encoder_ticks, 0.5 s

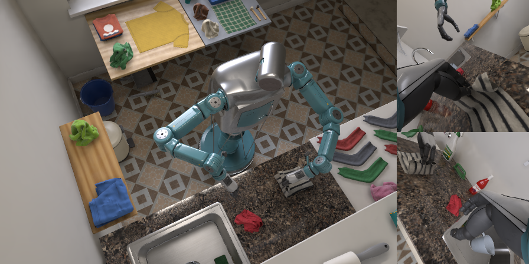R joints 75 79 -50 118 85 -73 17, 455 -337 1103, 0 0 -100, 93 38 0, 51, tips 15 14 124, 21 80 126, 4 80 125. L joints 82 19 -74 72 110 -57 -50, 533 -32 1008, 0 -26 -97, 0 97 -26, 0, tips 15 -36 124, 22 -49 125, 4 -48 125. Torso joints 321. Base. Camera 683 -643 2539, -35 19 -92, 41 91 3
2898,2949,1482,3396,3017,1218,2236,51,15,14,124,21,80,126,4,80,125,2977,2266,1204,2864,3302,1396,1479,0,15,-36,124,22,-49,125,4,-48,125,321,0,0,2048

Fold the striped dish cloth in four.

2899,2949,1482,3396,3016,1218,2236,52,15,13,124,21,80,126,4,80,125,2921,2345,1274,2904,3358,1386,1403,0,22,-83,94,16,-17,104,5,-31,115,321,0,0,2048
